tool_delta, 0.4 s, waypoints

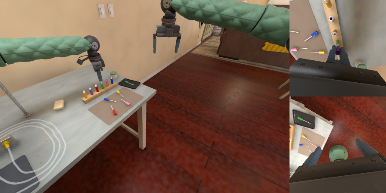R 115 210 676, 0 100 0, 100 0 8, 110. L -288 387 679, 0 100 0, -46 0 89, 14. Camera 494, 0 62 78, 100 0 0

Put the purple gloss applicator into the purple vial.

R500500500500500500500 L508495445499501501495
